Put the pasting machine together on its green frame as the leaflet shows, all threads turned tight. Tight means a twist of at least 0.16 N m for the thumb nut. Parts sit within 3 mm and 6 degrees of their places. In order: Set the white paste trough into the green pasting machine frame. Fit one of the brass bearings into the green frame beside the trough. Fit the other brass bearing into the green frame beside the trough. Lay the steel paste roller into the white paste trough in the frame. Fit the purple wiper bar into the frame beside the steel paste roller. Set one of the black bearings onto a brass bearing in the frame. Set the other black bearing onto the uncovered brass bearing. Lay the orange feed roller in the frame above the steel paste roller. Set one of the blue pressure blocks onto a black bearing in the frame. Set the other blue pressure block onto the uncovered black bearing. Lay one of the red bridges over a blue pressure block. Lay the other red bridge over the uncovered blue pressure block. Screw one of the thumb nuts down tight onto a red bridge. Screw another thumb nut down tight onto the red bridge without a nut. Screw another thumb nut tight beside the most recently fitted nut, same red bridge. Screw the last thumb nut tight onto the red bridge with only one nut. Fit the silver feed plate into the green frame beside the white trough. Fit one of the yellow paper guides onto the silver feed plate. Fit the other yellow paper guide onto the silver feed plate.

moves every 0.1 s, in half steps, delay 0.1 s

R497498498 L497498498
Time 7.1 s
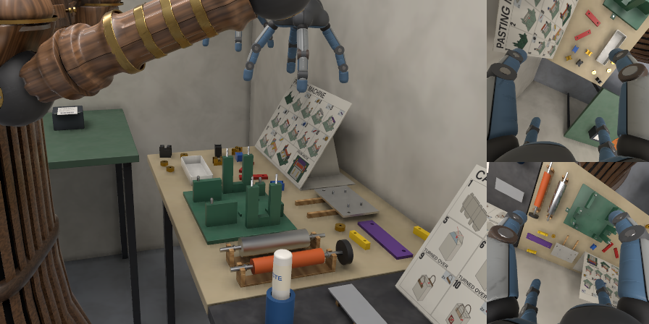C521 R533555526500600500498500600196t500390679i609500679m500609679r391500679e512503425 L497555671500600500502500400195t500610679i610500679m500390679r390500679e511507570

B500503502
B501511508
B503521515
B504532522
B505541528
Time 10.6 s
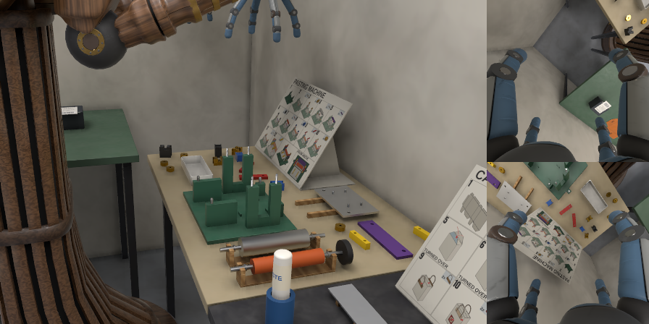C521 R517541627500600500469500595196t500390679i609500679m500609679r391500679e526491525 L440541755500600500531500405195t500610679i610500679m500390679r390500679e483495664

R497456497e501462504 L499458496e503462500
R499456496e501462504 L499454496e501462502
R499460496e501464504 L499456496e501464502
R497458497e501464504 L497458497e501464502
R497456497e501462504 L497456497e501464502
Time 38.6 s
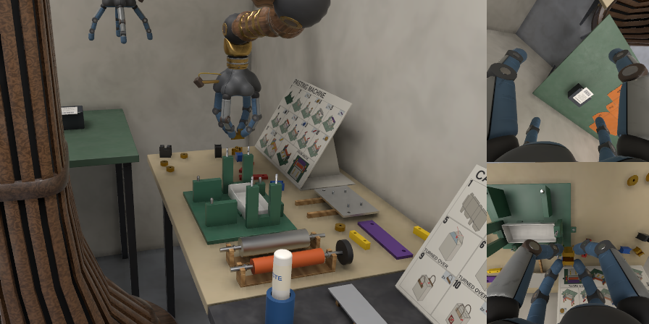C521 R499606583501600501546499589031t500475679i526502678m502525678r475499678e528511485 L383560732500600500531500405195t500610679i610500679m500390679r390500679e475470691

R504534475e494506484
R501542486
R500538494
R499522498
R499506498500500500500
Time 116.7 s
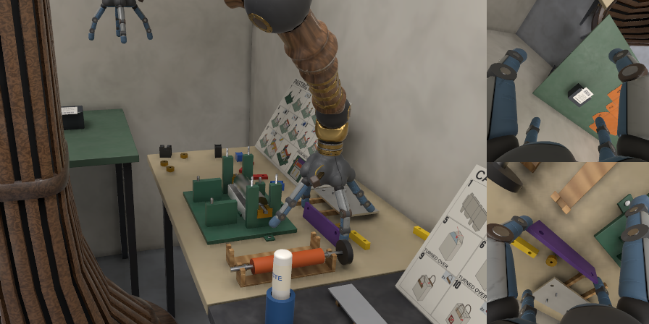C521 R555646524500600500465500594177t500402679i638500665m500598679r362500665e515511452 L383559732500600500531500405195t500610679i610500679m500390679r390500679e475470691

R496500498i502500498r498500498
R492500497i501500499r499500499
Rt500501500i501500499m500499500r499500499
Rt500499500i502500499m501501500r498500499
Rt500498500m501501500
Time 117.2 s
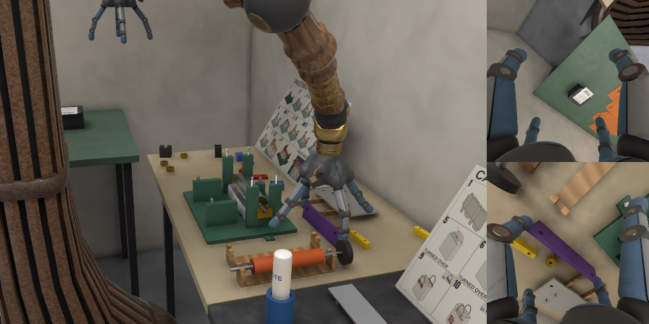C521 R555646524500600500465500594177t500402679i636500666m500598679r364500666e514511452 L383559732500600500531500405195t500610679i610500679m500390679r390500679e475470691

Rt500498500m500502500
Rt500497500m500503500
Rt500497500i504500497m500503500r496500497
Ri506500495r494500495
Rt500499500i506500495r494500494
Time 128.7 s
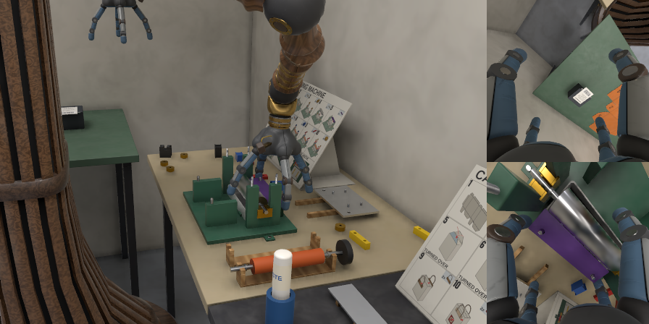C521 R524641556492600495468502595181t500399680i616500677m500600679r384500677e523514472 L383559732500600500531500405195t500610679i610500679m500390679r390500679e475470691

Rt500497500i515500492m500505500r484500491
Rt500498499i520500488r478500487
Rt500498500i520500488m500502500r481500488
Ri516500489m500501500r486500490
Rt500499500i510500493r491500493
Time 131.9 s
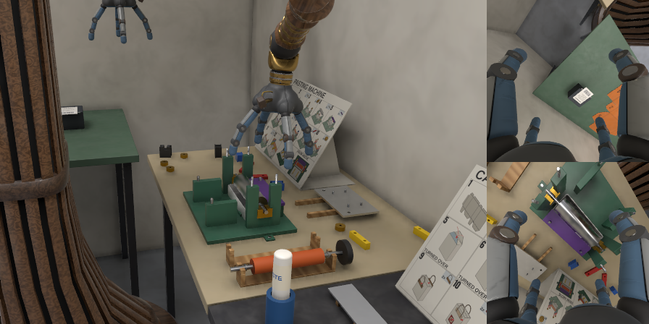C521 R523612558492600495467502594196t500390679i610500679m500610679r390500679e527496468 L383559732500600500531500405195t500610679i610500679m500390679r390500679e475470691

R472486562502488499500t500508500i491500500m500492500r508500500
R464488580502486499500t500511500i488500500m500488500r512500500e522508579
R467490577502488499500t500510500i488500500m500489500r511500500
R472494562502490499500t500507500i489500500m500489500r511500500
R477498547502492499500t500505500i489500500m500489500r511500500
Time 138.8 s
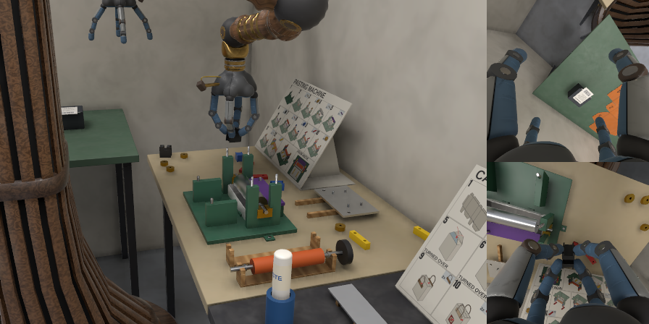C521 R497609592500600501523499597030t500475678i525503677m503524677r476498677e529514497 L383560732500600500531500405195t500610679i610500679m500390679r390500679e475470691

R514474434498530501500
R510486448497522500500
R506510465497514500500
R503534479500510500500e491512484
R501544489t501508496i490490495
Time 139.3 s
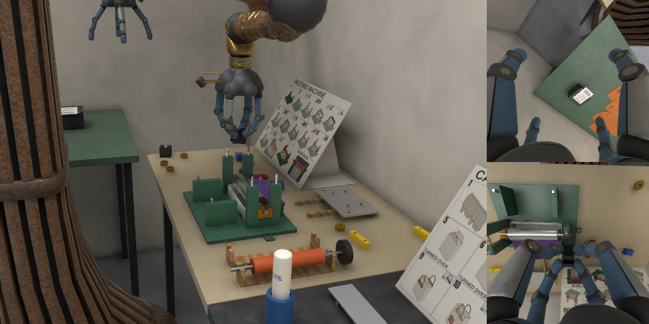C521 R500607578500600501544499590030t500475678i525503677m503524677r476498677e525514479 L383559732500600500531500405195t500610679i610500679m500390679r390500679e475470691

R499542496t501508496
R499526498t501508496
Rt501508496
Rt501508496
Rt501508496
R497498497500500497500t501508496
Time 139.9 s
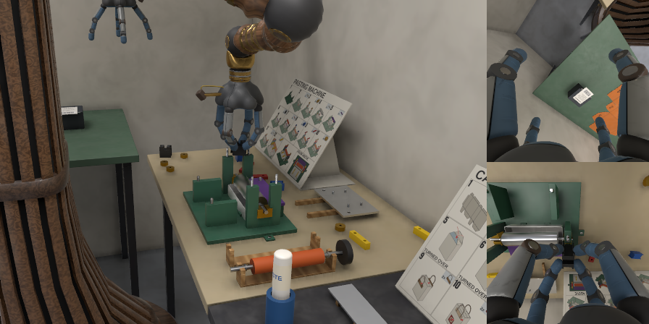C521 R500614577500600501545499589030t500475678i525503677m503524677r476498677e524517479 L383560732500600500531500405195t500610679i610500679m500390679r390500679e475470691

R495500497501498492500t501508496
R493502495501496486500t501508496
R493504495501496486500t501508496
R495506497502496490500t501508496
R496508498t501508496
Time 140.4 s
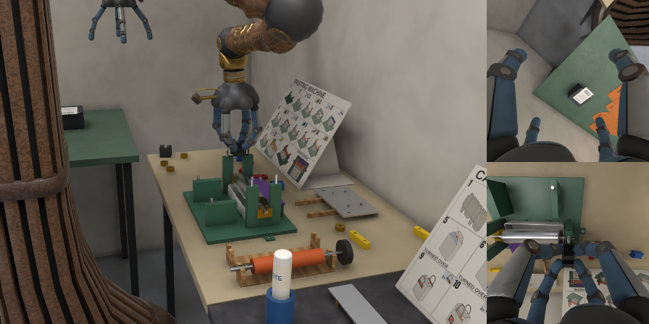C521 R499615577508600501543495590030t500475678i525503677m503525677r476498677e524518480 L383560732500600500531500405195t500610679i610500679m500390679r390500679e475470691

R499508496t501508496
R499508496t501508496
R499508498t501508496
R499504498t501508496
Rt501508496
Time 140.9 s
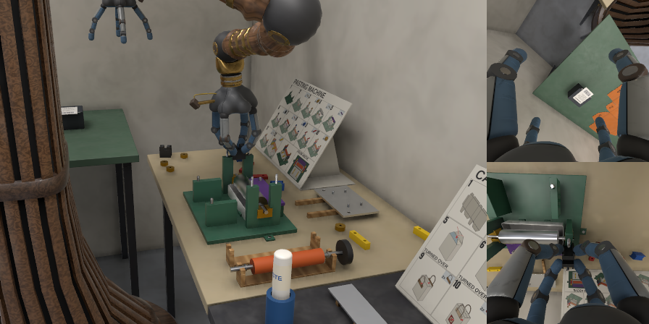C521 R499617577510599502542494591030t500475678i525503677m503525677r476498677e523519480 L383560732500600500531500405195t500610679i610500679m500390679r390500679e475470691

Rt501508496
Rt501508496
Rt501508496
Rt501508496
R499500496t501508496
Rt501508496
Rt501508496
Rt501508496
Rt501508496
Rt501508496
R499508498t501508496
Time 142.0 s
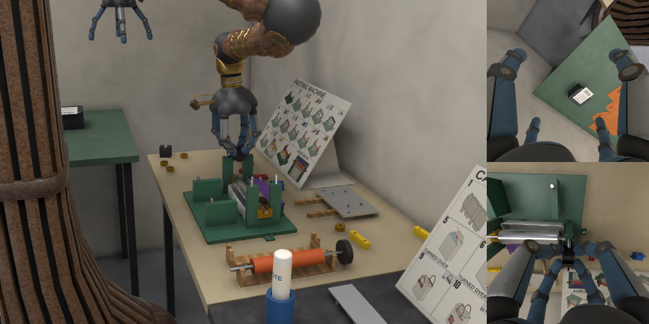C521 R499618577510599502542494591030t500475678i525503677m503525677r476498677e523519480 L383560732500600500531500405195t500610679i610500679m500390679r390500679e475470691

R499526498t501508496
R499540498t501508496
R499546498t501508496e494518508
R499542498t501508496e495516510
R499530498t501508496e495514507
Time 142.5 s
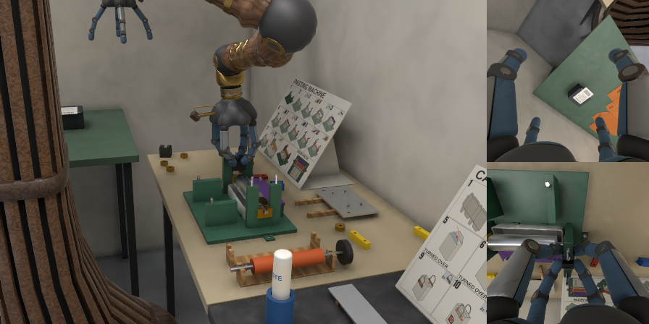C521 R499627577510600502542494591030t500475678i525503677m503524677r476498677e522523481 L383560732500600500531500405195t500610679i610500679m500390679r390500679e475470691

R499518498t501504498i495496498m496495498r504504498
Rt500501500i499500500m500500501r501500500
Rt500499500i501500500m500501500r499500500
Rt500498500i502499500m499502500r498501500
Rt500498500i502499500m499502500r497501500
Rt500497500i503499500m499503500r497501500
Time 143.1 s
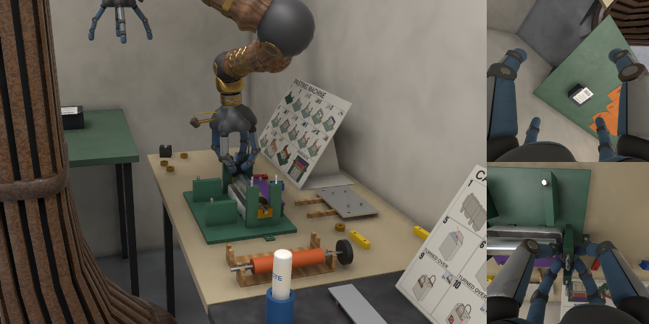C521 R499630577510599502542494591033t500473678i526505678m504526677r475496677e521525482 L383560732500600500531500405195t500610679i610500679m500390679r390500679e475470691

Rt500494500i507497500m498507500r493502501
Rt500494500i506497501m498506501r493502501
Rt500496501m498505501r495502501
Ri502499501
Ri501499501
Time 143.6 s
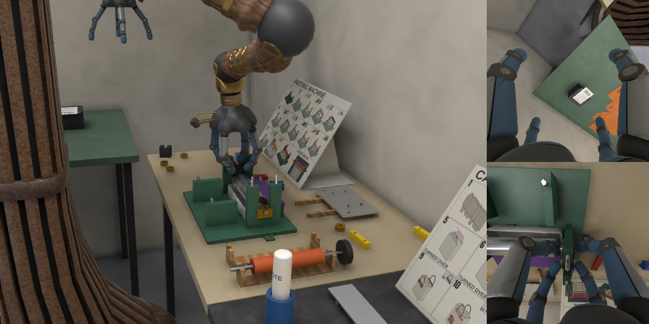C521 R499630577510599502542494591048t500466679i533501678m501533678r467499678e521525482 L383560732500600500531500405195t500610679i610500679m500390679r390500679e475470691

hold
R499496496m499501500
R499488496
R499474498r499501501
R499454498
R499434498
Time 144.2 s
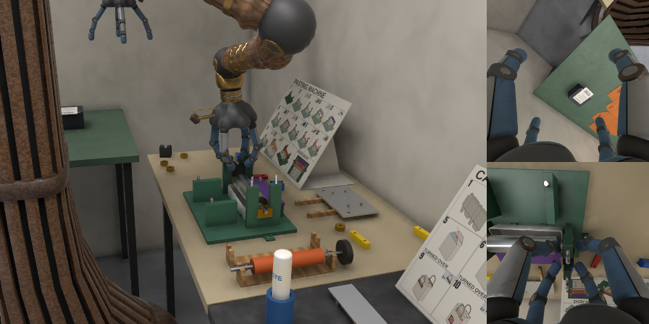C521 R499626577510599502542494591049t500466679i534500679m500534678r466500679e521524481 L383560732500600500531500405195t500610679i610500679m500390679r390500679e475470691

R499418498e517458498
R494422502500502500500t500496500i503500500m500503501r497500500e517462504
R488444511e513478515
R480470520498502501500m500503500
R471488531498504501500
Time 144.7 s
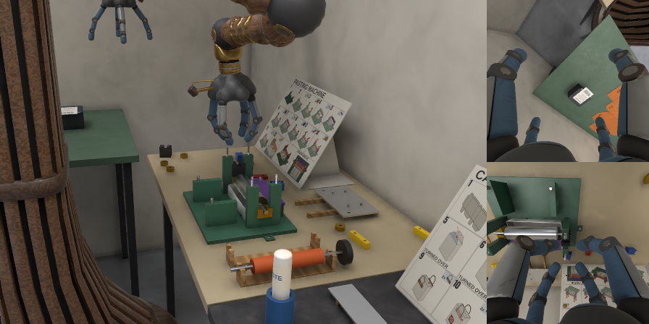C521 R497608579510599502543494590055t500462679i537500679m500537679r463500679e525516481 L383560732500600500531500405195t500610679i610500679m500390679r390500679e475470691

R459504547498506501500
R445518562500508503500
R440526571501510502500e487548588
R439528573501510502500e483546592
R437528574501508502500e477546589
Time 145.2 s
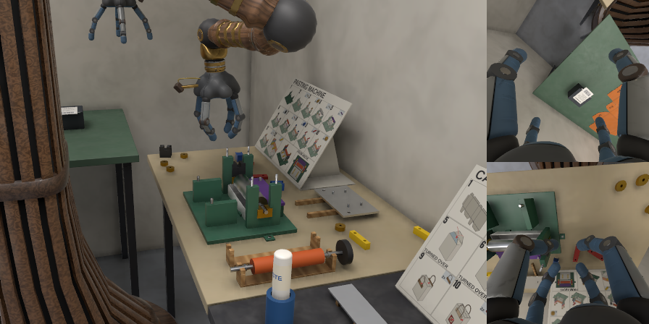C521 R484612595508600500550496587056t500462679i537500679m500538679r463500679e524525500 L383560732500600500531500405195t500610679i610500679m500390679r390500679e475470691

R436528572500508503500e472546586
R436528572501510504500e468542584
R437528571503510503500e464538580
R439526573503508500500e460534578
R439526573501508502500e457532578
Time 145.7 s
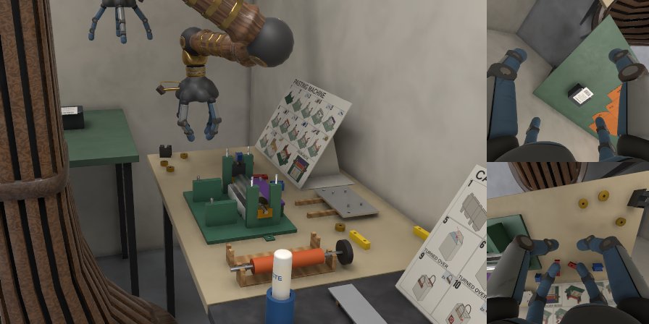C521 R467620617505600499557498582057t500462679i537500679m500538679r463500679e516537525 L383559732500600500531500405195t500610679i610500679m500390679r390500679e476470691

R439528573503510503500e455528577
R437528574503510503500e453524574
R439526573504508502500e450520573
R439528573504508502500e447516573
R439528573503510503500e445514570
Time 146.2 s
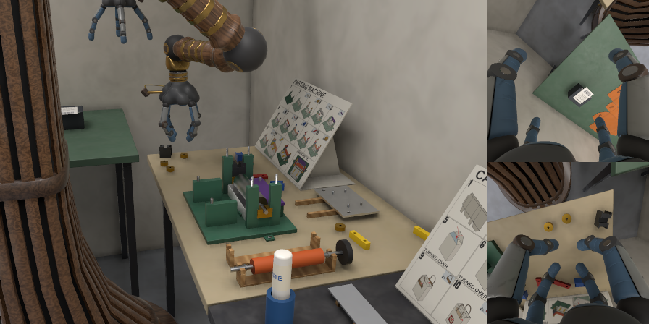C521 R450628638503600498565499576057t500462679i537500679m500538679r463500679e502545548 L383560732500600500531500405195t500610679i610500679m500390679r390500679e476470691

R442526570503510503500e445510567
R451522559504506502500e453504555
R465516542504504502500e466502538
R477514528504504502500e476502524
R485518519
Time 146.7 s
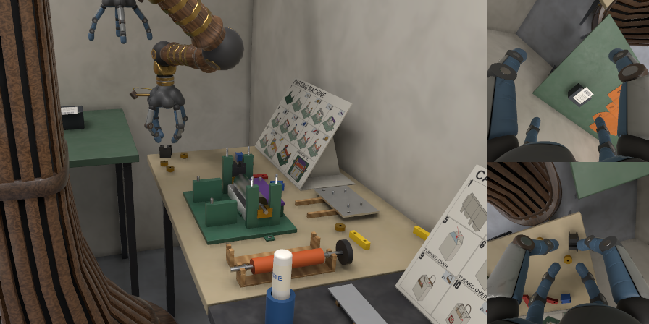C521 R437635654501600498570501572057t500462679i537500679m500538679r463500679e488547565 L383560732500600500531500405195t500610679i610500679m500390679r390500679e476470690

R491516511
R495506504503500500500
hold
hold
hold
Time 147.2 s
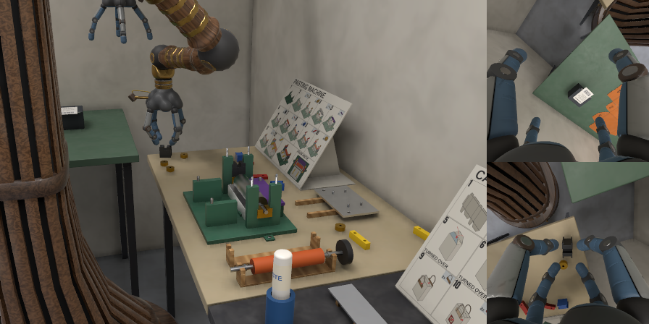C521 R435638657500600500570500571057t500462679i537500679m500538679r463500679e485548568 L383560732500600500531500405195t500610679i610500679m500390679r390500679e476470690

R499518496
R499538496t500503500i496500500m500498500r504500500
R499538496t500509500i491500500m500492500r509500500
R499530496503500500500t500512500i487500500m500489500r513500500
R497516497t500513500i487500499m500488500r513500499
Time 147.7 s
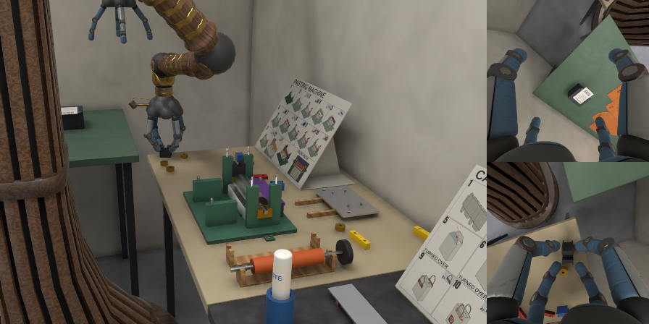C521 R435645656500600500570500571046t500468679i532500680m500534679r468500680e483550567 L383560732500600500531500405195t500610679i610500679m500390679r390500679e476470690

Rt500513500i486500499m500488500r514500499
Rt500502498i495499497m500497498r504500497
Rt500504495i490497493m499492494r508501494
R500502497t500508493i485496490m498487491r513502491
Rr512503493
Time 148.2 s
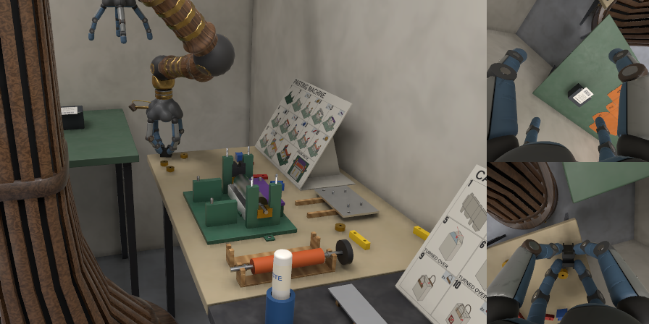C521 R435646656500600501570499571034t500474679i526502679m501527678r475498679e482551566 L383560732500600500531500405195t500610679i610500679m500390679r390500679e476470690

Rt500508496i486496493m498490495r512504494
Ri487495494
Rm497490496r511505495
R499494498i487494494
R499482498e508488509
R500470494
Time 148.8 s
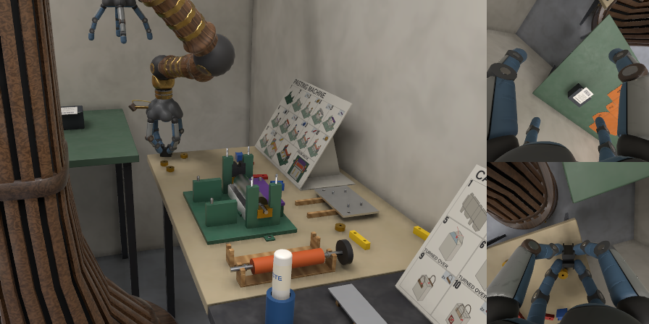C521 R435646656500600501570499571033t500474678i526502679m502527678r476499678e482551566 L383559732500600500531500405195t500610679i610500679m500390679r390500679e476470690

R513464478500498500500
R524464458i487493493m496490495r511506495
R538462437500496500500e547496448
R546462422499494498500e557492434
R552462417497494500500e556492427
